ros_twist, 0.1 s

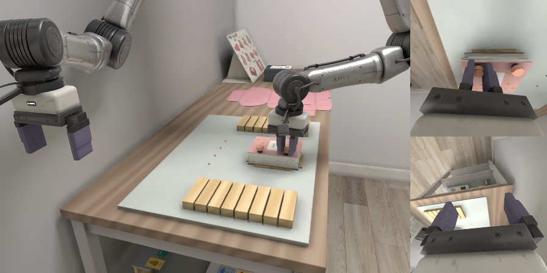R 581 -222 1006, 0 0 -100, 0 -100 0, 94. L 160 125 842, 1 0 -100, -19 -98 0, 20. Base. Camera 949 199 1224, -85 -34 -40, -34 94 -6

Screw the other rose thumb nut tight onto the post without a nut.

right_twist: {linear: {x: 0.000, y: 0.000, z: 0.000}, angular: {x: 0.00, y: 0.00, z: 0.00}}
right_gripper: {position: 0.094}
left_twist: {linear: {x: -0.004, y: -0.006, z: 0.000}, angular: {x: -0.01, y: 0.02, z: -1.98}}
left_gripper: {position: 0.000}
cmd_vel: {linear: {x: 0.000, y: 0.000}, angular: {z: 0.00}}
